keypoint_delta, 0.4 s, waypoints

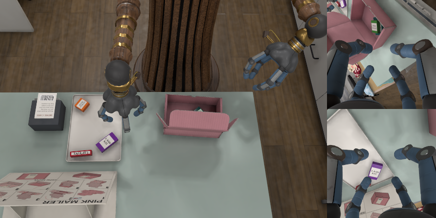R -119 1080 437, -3 99 -10, 26 -9 -96, 81, tips 0 -51 179, 51 0 179, 0 50 179, -51 0 179. L 392 1006 561, -60 71 -38, 5 50 87, 60, tips 0 40 179, 40 0 179, 0 -40 179, -40 0 179. Base. Camera 2040, 3 92 40, 100 -4 0

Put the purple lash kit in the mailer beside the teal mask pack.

R432519409539494522473510523t500500500i499500501m500500500r500500500 L500500501500502504499497497t500501500i501500500m499500500r500500501 B500500500
